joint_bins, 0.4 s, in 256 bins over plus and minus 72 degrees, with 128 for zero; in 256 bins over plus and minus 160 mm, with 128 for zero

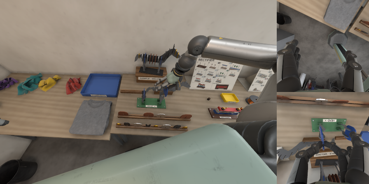R joints 106 70 -107 121 -76 2 63, 461 -327 253, 13 11 -99, 21 97 13, 0, tips 0 -8 144, 23 78 145, 0 8 146, -23 78 145. L joints 14 135 -4 125 -72 42 -146, 340 445 461, 0 0 -100, 0 -100 0, 126, tips 0 76 145, 23 -74 147, 0 -74 147, -23 -74 147. Torso joints 886. Base. Head -16 53. Camera 125 -21 754, 57 -17 -80, -28 -96 0

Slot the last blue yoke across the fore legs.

125 124 127 124 131 125 133 0 128 128 128 128 128 128 128 128 128 128 128 128 128 128 128 128 128 128 128 255 128 128 128 128 128 128 128 128 128 128 128 128 128 128 128 128 128 128
